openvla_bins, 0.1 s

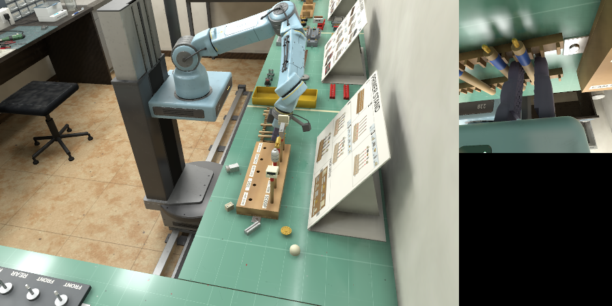R 156 -57 1233, -19 74 64, -19 61 -77, 13. Base. Camera 743, -7 -79 -61

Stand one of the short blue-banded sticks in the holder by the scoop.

128 127 129 128 128 128 2 128 128 128
